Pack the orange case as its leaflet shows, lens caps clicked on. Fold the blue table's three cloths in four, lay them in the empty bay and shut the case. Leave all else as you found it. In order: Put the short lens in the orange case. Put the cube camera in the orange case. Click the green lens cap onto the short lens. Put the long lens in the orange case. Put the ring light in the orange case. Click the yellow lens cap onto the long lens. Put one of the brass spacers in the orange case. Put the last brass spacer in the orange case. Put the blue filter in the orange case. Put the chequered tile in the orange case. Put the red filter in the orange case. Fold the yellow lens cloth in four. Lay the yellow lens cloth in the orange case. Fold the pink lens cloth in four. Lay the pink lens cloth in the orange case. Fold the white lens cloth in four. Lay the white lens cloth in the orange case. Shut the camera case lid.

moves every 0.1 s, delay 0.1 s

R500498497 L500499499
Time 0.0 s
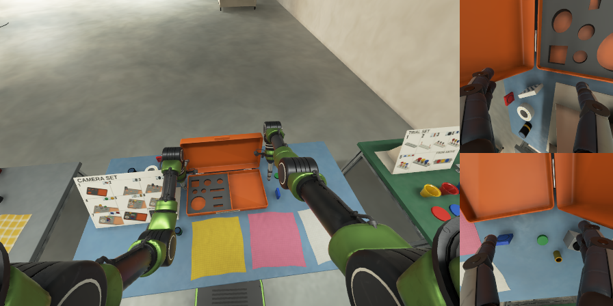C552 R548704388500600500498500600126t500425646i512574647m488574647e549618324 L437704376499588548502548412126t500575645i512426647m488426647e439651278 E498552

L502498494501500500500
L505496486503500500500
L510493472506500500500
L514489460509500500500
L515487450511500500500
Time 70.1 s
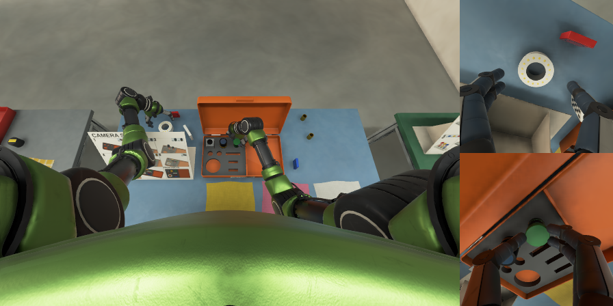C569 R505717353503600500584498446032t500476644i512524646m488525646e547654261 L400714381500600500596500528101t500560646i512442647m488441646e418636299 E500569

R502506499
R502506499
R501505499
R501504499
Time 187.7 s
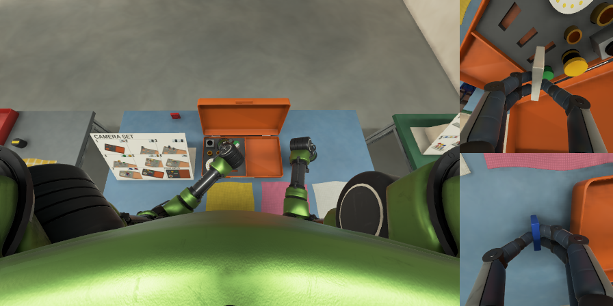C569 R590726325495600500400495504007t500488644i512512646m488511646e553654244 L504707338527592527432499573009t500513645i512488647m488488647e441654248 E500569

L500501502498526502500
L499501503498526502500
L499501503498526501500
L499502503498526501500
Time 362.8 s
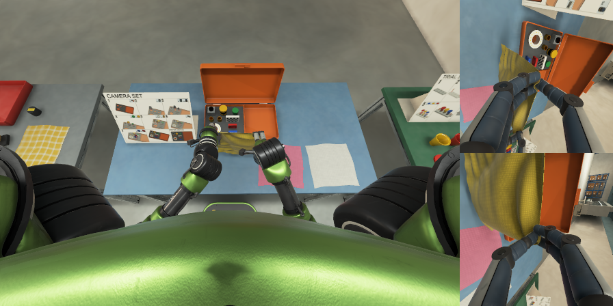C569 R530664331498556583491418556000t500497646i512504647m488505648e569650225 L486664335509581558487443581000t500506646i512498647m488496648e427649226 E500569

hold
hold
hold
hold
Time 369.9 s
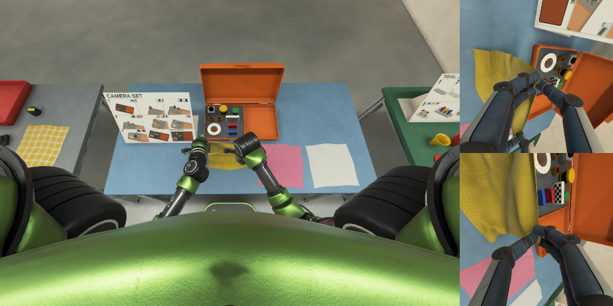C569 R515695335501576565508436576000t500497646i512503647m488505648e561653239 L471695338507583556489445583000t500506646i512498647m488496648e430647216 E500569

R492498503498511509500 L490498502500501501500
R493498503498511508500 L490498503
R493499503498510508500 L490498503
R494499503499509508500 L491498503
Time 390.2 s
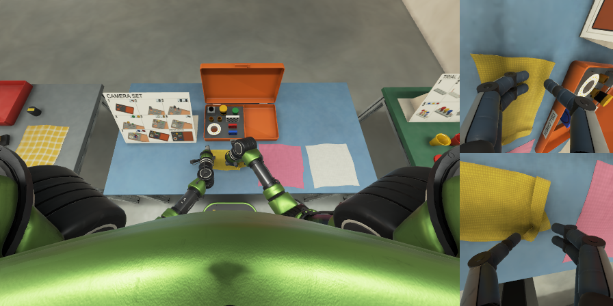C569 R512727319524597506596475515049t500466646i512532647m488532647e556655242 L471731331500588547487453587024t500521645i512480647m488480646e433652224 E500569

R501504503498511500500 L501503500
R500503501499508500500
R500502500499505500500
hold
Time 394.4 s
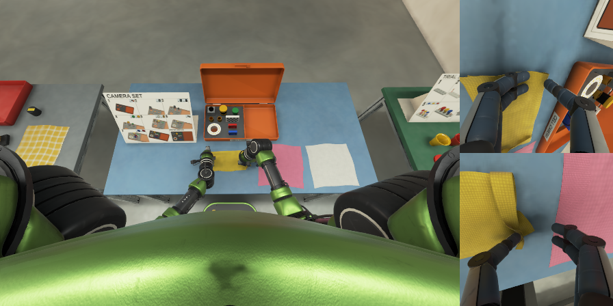C569 R531729322524597501597476504049t500466646i512532647m488532647e558653242 L473732335500588547488453587023t500521645i512481646m488480646e434651228 E500569

R511498497
R511500497
R511501497 Li500496501
hold
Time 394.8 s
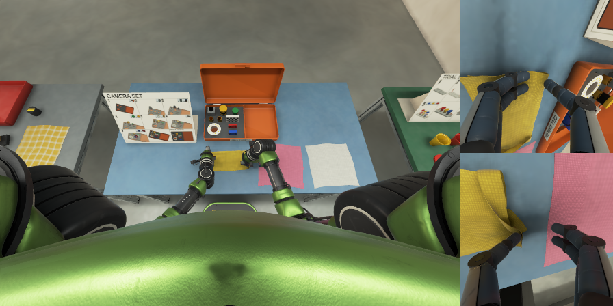C569 R534729321524597501597476504049t500466646i512532647m488532647e558653240 L473732335500588547488453587023t500521645i512481646m488480646e434651229 E500569

Li500496502
hold
R501500499 Li500496502
hold
Li500495501
hold
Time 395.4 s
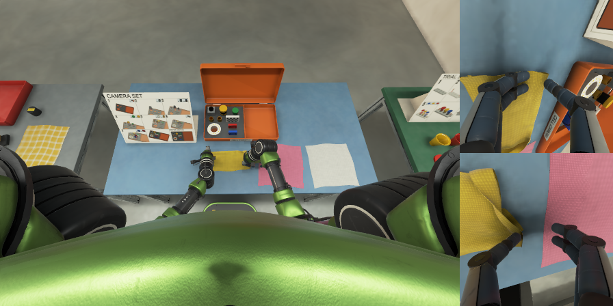C569 R536729321524597501597476504049t500466646i512532647m488532647e558653239 L473732335500588547488453587023t500521645i512481647m488480646e434651229 E500569

R502502498
R504504497
R506505496
R507505496 Li500495501
R507504496 Li500494502
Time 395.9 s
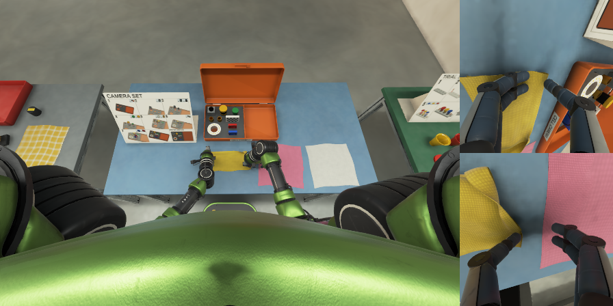C569 R537730320524597500597476504049t500466646i512532647m488532647e558653239 L473732335500588547488453587023t500521645i512481646m488480646e434651228 E500569

R507503496
R507501496
R507501497
R507500497
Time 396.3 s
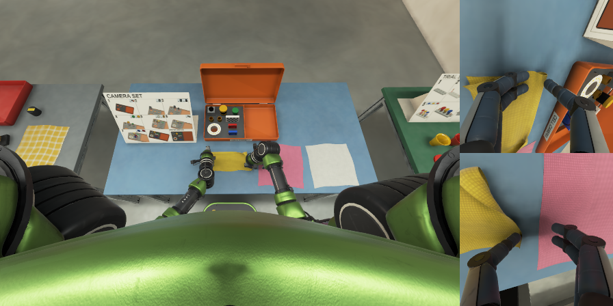C569 R539731319524597501597476504050t500465646i512532647m488532647e558653237 L473732335500588547488453587023t500521645i512480647m488480646e434651229 E500569

R508500497
R508499497
R508497498
R506493500
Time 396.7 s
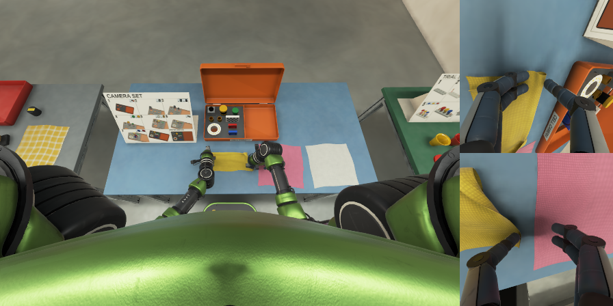C569 R541731319524597501597476504051t500464646i512532647m488532647e558653236 L473732335500588547487453587023t500521645i512480647m488480646e434651229 E500569

R503488501t500504499
R497484503
R490482505t500505499
R482482507t500505499
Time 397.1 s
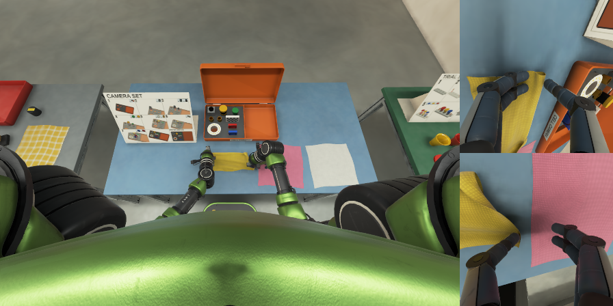C569 R541727319524597501597476504051t500464645i512532647m488532647e558653236 L473732335500588547487453587024t500521645i512480647m488480646e434651229 E500569

R477483509
R481488507 Li500494501
Rt500501500
Rt500499501
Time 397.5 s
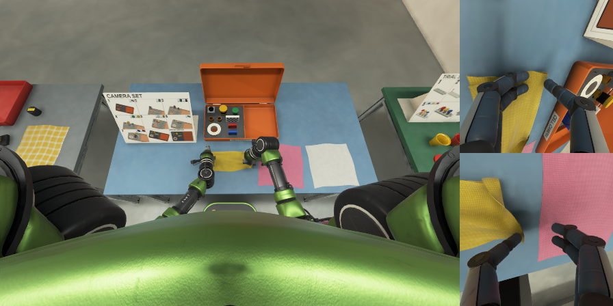C569 R536723322525597501597475504047t500468645i512532647m488532647e558653238 L473732335500588547487453587024t500521645i512480647m488480646e434651229 E500569

R498499500t500498501
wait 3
R498499500500500501500 L500499499i500495502
R496499501 L500498499499500500500t500501500i500494502
R493499501500500502500 L499496499
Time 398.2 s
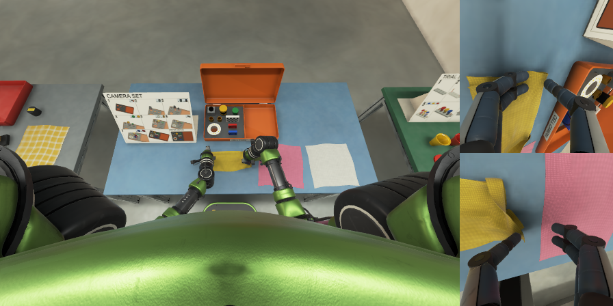C569 R535723322524597500597476504049t500466646i512532647m488532647e558653239 L473731335500588547487453587024t500521645i512479647m488480646e434651228 E500569

R491500501 L499495499
R489500502500500502500 L499494498i500497501
R486500502500500502500 L499493498i500498500m500499500
R484499503500500503500 L499493498i500502499
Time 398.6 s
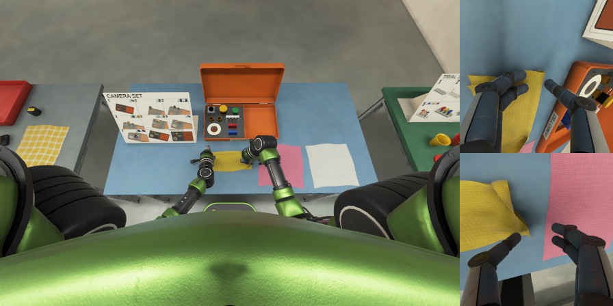C569 R531724319523597500597477504049t500466646i512532647m488532647e557654237 L471732331500589546487454588027t500522646i512475648m488480646e433652224 E500569

R481500503500501504500 L499492498499500500500t500501500i500503499m500498500
R478500504500501505500 L499490499i500503499
R476500504500501505500 L499489499498500500500t500502500i500501499m500498500
R473500505500501506500 L497488498497499500500
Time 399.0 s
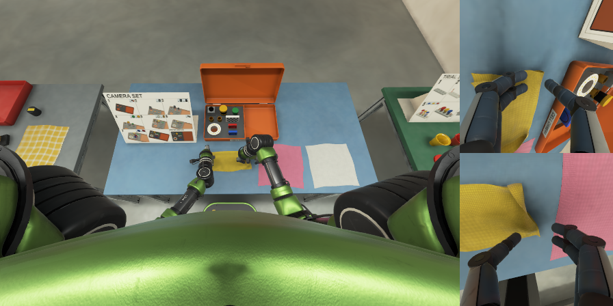C569 R525724321519598500598481503049t500466646i512532647m488532647e557655240 L471729331500589546487455588027t500522646i512478647m488478646e432651223 E500569

R472501505500501506500 L496488498496499500500t500502500i500498500m500498500
R470501505500501507500 L493487497494499500500
R469502505500501507500 L492486498493499499500t500502500i500497500m500498500
R468505505501501507500 L491485497493498499500t500502500i500498500m500498500
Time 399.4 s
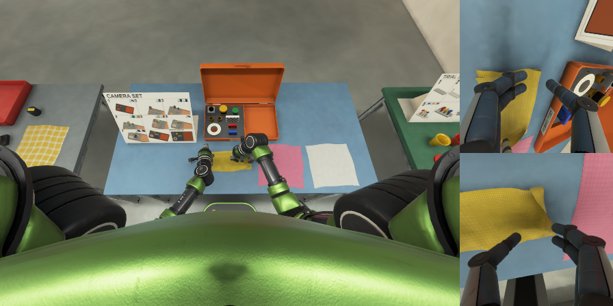C569 R517725322513599500599487502049t500466646i512532647m488532647e556655242 L470726330500591542487458590031t500524646i512477647m488477647e432651222 E500569

R467507505501501507500 L490485497492498499500t500503500i500498500m500497500
R469510504500501506500 L488485497492498500500t500502500m500498500
R472511505500501505500 L487485497491499500500t500502500i500498500m500498500
R478512503500501504500 L487486497491499500500
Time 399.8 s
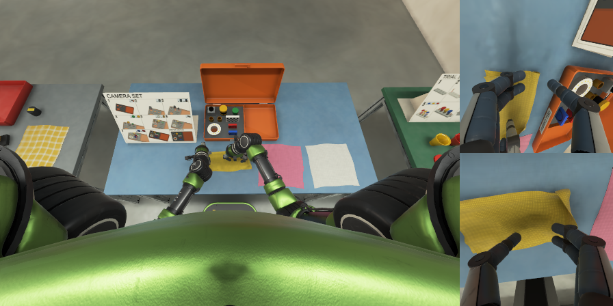C569 R507727324506600500600494501049t500466646i512532647m488532647e554655246 L467722330500594534484466593036t500527646i512474647m488474647e433651220 E500569

R485513502 L487486497492498499500t500502500i500498500m500498500
R491512500 L487486497492498499500
R495511500 L487487497493498499500i500498500m500498500
R497510499500500501500 L487488497493499500500t500501500
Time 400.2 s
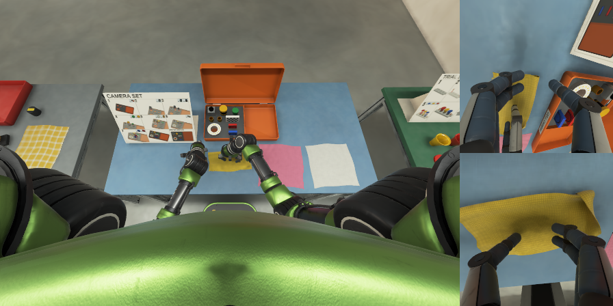C569 R501731325503600500600497501049t500466646i512532647m488532647e553654249 L463718329500597526482475595040t500529646i512473647m488472647e436651218 E500569

R498509499 L488489496494499500500t500501500
R499507499 L489489497495499500500i500499500m500499500
R499506499 L489490497495499500500t500501500i500499500m500499500
R500505499 L490491497496499500500
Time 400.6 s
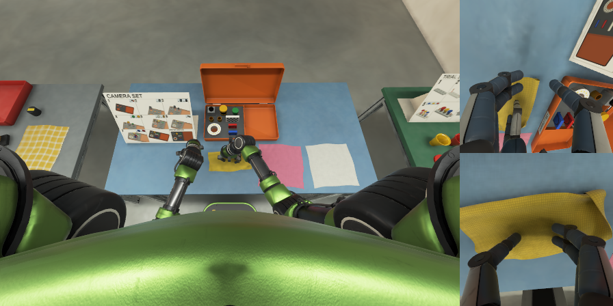C569 R500734325503600499600497501049t500466646i512532647m488532647e552654251 L459714328500598519481481596042t500530646i512471647m488471647e438651218 E500569

R500504499 L490492497496500500500
Rt500499500 L493494497
hold
hold
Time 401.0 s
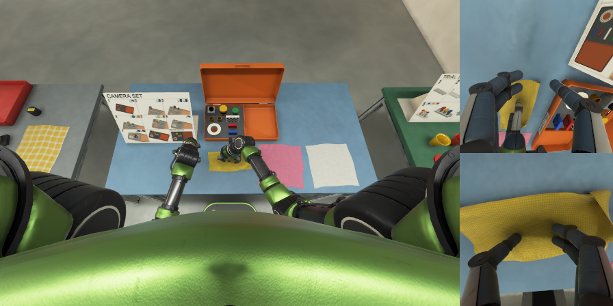C569 R500735325502600500600498501048t500467645i512532647m488532647e552654251 L456712327500599515481486597043t500531646i512471647m488470647e439651218 E500569

hold
Rt500498501
hold
Rt500499500i500499499m500499499
Rt500504499i500496499m500496499
Rt500507499i500493499m500494499
R501502499t500509498i500493499m500493499
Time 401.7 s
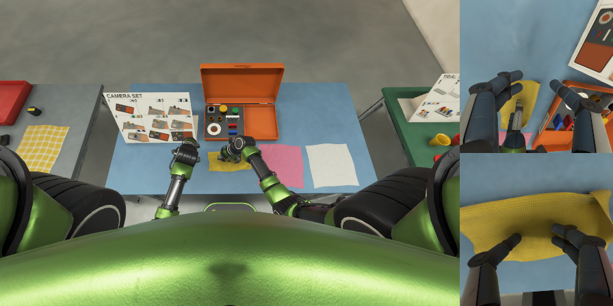C569 R501734329502600500600498500047t500468645i512531646m488531646e553653254 L456710331500599514481486597043t500531646i512471647m488470647e440650222 E500569

Rt500509498i500493499m500493499
Rt500508499i500494499m500493499
Rt500506499i500494499
Rt500504500m500496500
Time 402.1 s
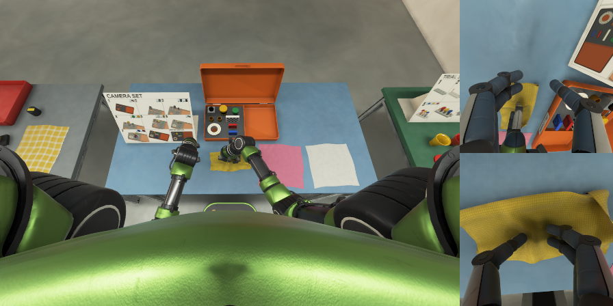C569 R500735325502600500600498501028t500478643i512523645m488523645e552654251 L455711327500599514481486597043t500531646i512471647m488470647e439651218 E500569

R500500499500500499500t500503500i500496500m500497500
R500500499t500501501
Rt500502500i500498500m500497500
Rt500504500i500496500m500496500
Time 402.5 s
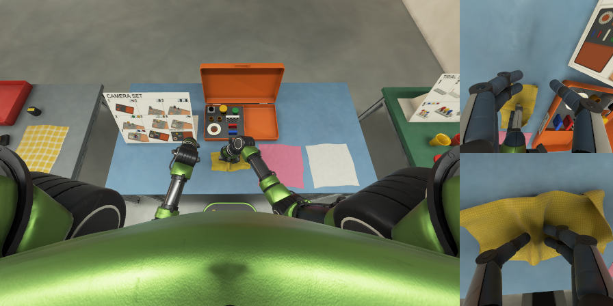C569 R500735325503600500600497501020t500482643i512519645m488519645e552654251 L455711327500599514481486597043t500531646i512471647m488470647e439651218 E500569

Rt500505499i500495499m500495499
R501500499500500499500t500507499i500494499m500494499
Rt500506499i500494499m500494499
R500500499t500505499i500494499m500495499
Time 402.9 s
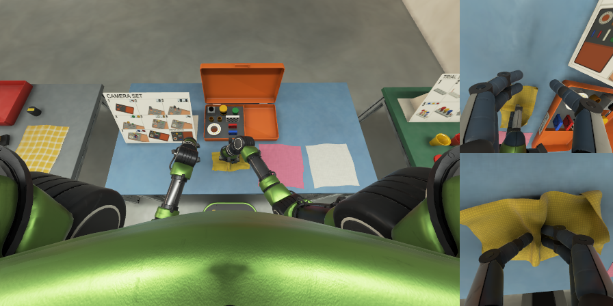C569 R500736325503600500600497501008t500488642i512513644m488513644e552654251 L455711327500599514481486597043t500531646i512471647m488470647e439651218 E500569

Rt500504499i500495499m500495499
R500500499501500499500t500504499i500496499m500496499
hold
Rt500504499i500496499m500496499
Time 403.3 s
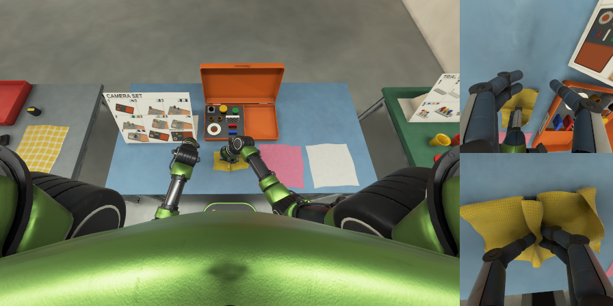C569 R500736325504600500600496501000t500492641i512509644m488509644e552654251 L455711327500599514481486597043t500531646i512471647m488470647e439651218 E500569

R500499499500500499500
R500499499500500498500
Rt500504499i500495499m500496499
R500500499500500498500
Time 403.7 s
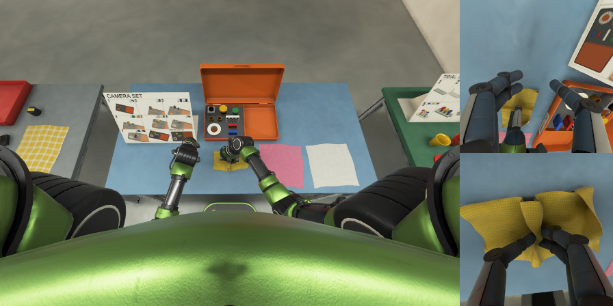C569 R500736325506600500600494501000t500492642i512509644m488509644e551654251 L455711327500599514481486597043t500531646i512471647m488470647e439651218 E500569

R500500499500500498500m500495499
R500500499500500498500t500505498
Ri500495498
Rt500506498m500495498
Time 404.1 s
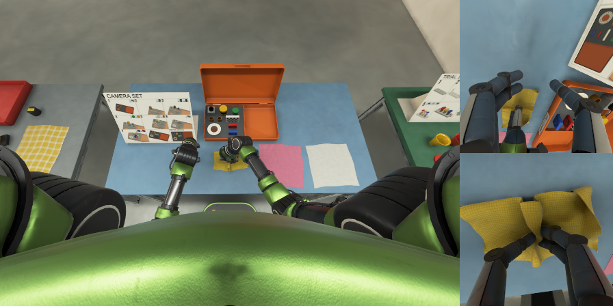C569 R500735325508600500600492501000t500492642i512508644m488509645e551654252 L455711327500599514481486597043t500531646i512471647m488470647e439651218 E500569

hold
hold
R501497499500500501500i500494498m500494498
R501494499500500502500
R501491499500500503500
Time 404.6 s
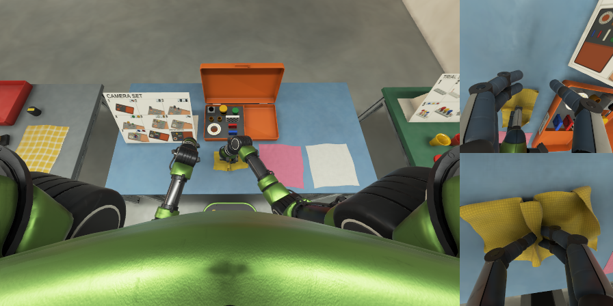C569 R500735325508600500600492501000t500493643i512508645m488509645e551654252 L455711327500599514481486597043t500531646i512471647m488470647e439651218 E500569

R500490499500500503500
R500489499500500503500t500507497i500494498
R500488499500500503500
R501487499500500504500
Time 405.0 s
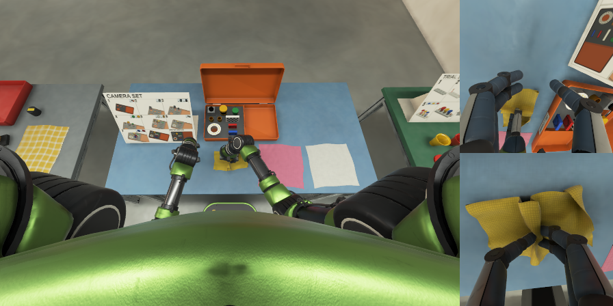C569 R500732325504600500600496501000t500493643i512508645m488508645e552654250 L455711327500599514481486597043t500531646i512471647m488470647e439651218 E500569

R501487500
R501487499500500503500m500494498
R501486499500500503500i500494498
R500485498
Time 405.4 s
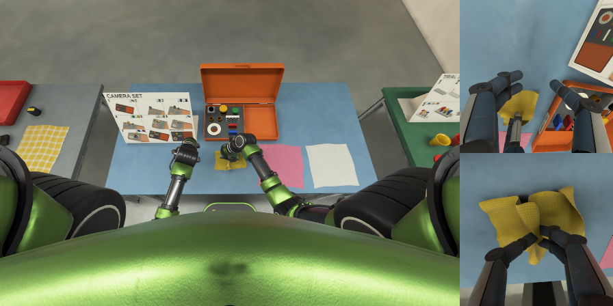C569 R500728325501600500600499501000t500493642i512508645m488508645e553654249 L455711327500599514481486597043t500531646i512471647m488470647e439651218 E500569

R500483499501499502500
R500481499
R501479500i500494498m500494498
R501478500502499500500
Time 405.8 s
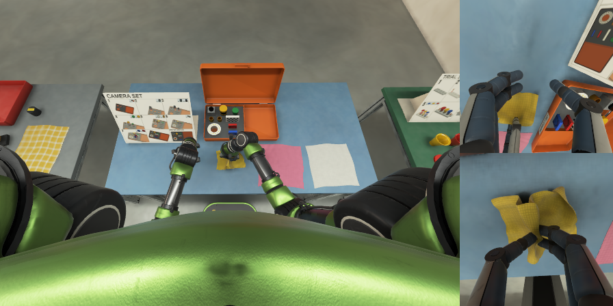C569 R500723325499600500600501501000t500493642i512507645m488508645e553654248 L455711327500599514481486597043t500531646i512471647m488470647e439651218 E500569

R501477500502498499500
R501475500502497498500
R501474499503497498500t500507497m500494497
R502474500503496497500
